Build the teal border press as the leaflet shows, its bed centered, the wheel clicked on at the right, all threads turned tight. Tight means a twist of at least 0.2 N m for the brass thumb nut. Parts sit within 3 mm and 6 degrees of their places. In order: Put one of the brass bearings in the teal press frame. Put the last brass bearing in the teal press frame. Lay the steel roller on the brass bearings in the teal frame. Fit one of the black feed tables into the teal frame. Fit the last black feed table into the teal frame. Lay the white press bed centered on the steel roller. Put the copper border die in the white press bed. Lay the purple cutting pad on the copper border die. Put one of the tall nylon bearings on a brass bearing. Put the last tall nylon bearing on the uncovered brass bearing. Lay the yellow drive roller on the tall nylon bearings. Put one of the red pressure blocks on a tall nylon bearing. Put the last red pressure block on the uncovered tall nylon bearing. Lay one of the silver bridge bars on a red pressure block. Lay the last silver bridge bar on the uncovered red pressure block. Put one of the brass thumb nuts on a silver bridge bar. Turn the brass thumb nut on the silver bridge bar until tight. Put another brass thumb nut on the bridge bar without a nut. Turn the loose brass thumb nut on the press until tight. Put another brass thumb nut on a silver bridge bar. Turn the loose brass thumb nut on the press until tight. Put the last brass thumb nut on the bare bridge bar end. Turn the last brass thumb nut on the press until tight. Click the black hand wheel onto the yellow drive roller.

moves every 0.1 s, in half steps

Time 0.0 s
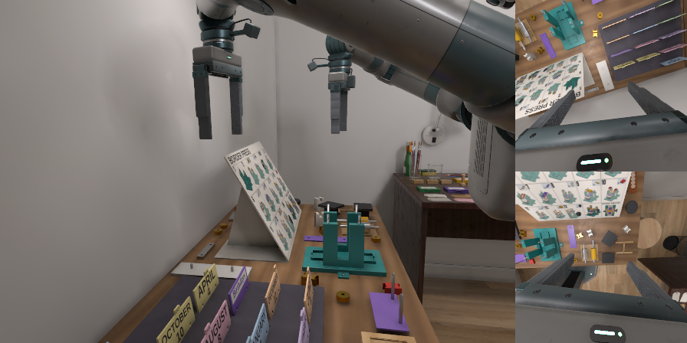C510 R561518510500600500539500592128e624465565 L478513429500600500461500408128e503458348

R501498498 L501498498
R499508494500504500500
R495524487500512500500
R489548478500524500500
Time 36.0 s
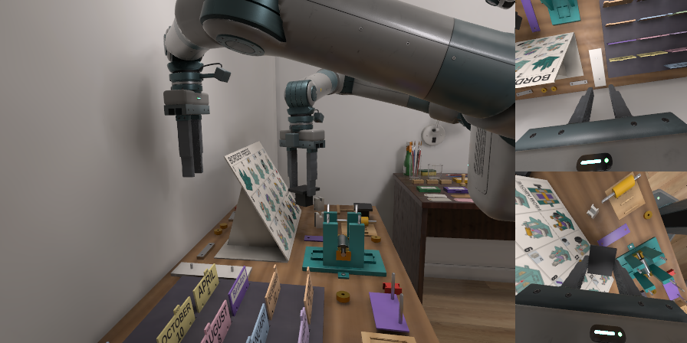C510 R526557469501600500555499416057e572473538 L461533426500600499479499402037e499469349

R502480365499608502500
R523486370499598502500e447456402
R533506386499582502500
R535528408500566500500
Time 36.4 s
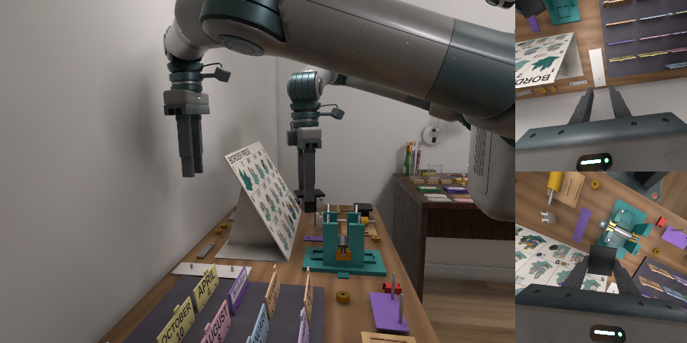C510 R527555448500600500501500400057e563465522 L461533426500600499479500402037e499469349

R528550436500546500500
R518560461500530500500
R510562482
R506560495
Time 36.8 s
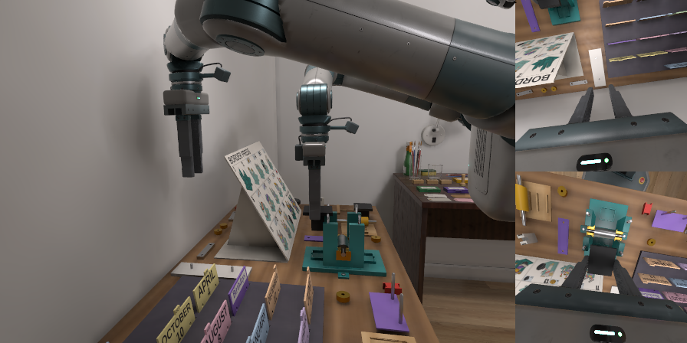C510 R530564439500600500480500402057e557468514 L461533426500600500479500402037e499469349

R504558498
R503558500
R503554500
R502548501
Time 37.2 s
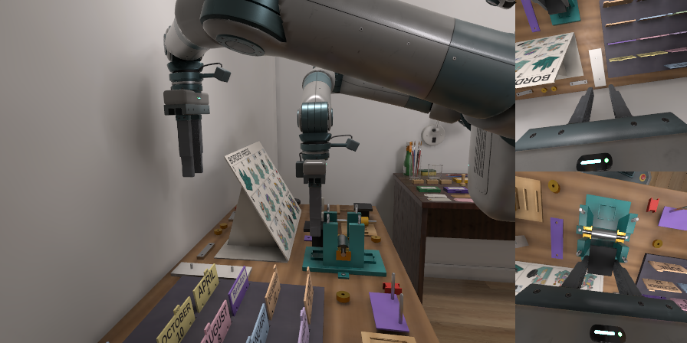C510 R530573439500600500479500402057e555474514 L461533426500600500479500402037e499469349

R502532501
hold
hold
R504498501
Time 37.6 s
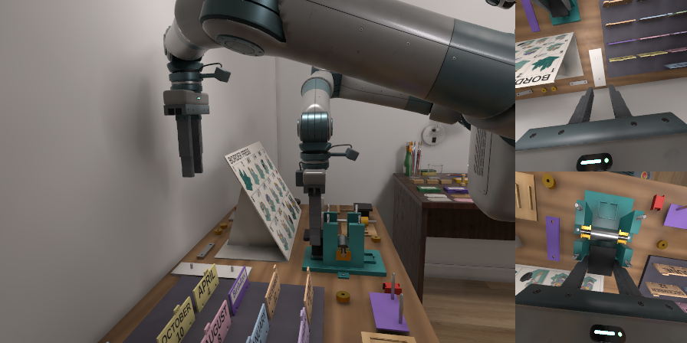C510 R530578439500600500479500402057e554477513 L461533426500600500479500402037e499469349

R504498501
hold
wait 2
R504498505
hold
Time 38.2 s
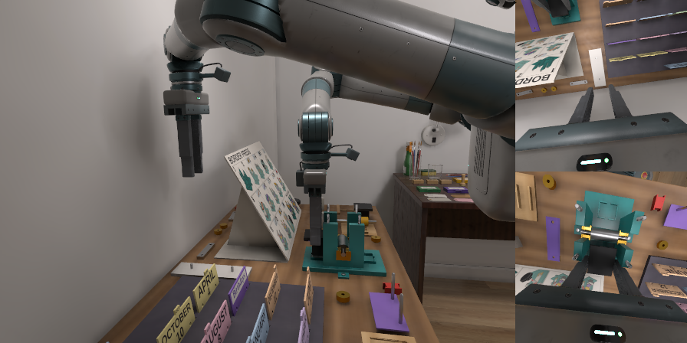C510 R531578439500600500479500402057e554477513 L461533426500600500479500402037e499469349

hold
hold
hold
R502502501
R502508501499502502500
